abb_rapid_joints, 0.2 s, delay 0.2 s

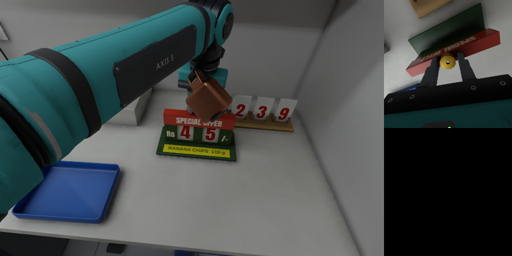R joints 15 -9 101 0 89 166, 544 -130 142, 0 0 -100, -2 -100 0, 38. Camera 102 -206 497, 71 15 -69, 25 -97 4
MoveAbsJ [15.2,-9.3,100.6,0.3,88.5,166.0], vmax, fine, tool0;
g_MoveTo 38.2;

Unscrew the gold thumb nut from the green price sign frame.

MoveAbsJ [15.0,-9.2,100.5,-0.1,88.9,165.9], vmax, fine, tool0;
g_MoveTo 19.2;
